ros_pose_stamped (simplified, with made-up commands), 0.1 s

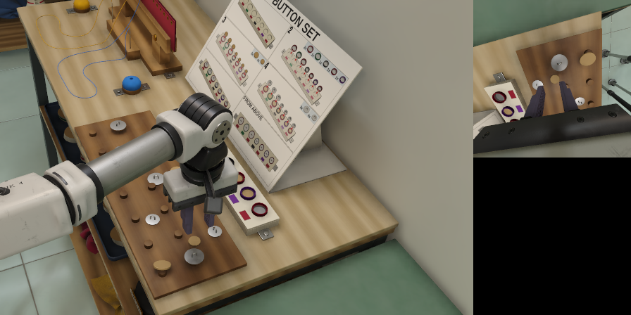R 731 -38 55, 1 1 -100, -89 -45 -2, 30. Camera 716 -663 774, 8 74 -67, 100 -2 10
pose: {position: {x: 0.7310, y: -0.0378, z: 0.0553}, orientation: {x: -0.851, y: 0.526, z: -0.003, w: 0.007}}
gripper: {position: 0.0297}

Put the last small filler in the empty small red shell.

pose: {position: {x: 0.7264, y: -0.0431, z: 0.0478}, orientation: {x: -0.851, y: 0.526, z: -0.001, w: 0.005}}
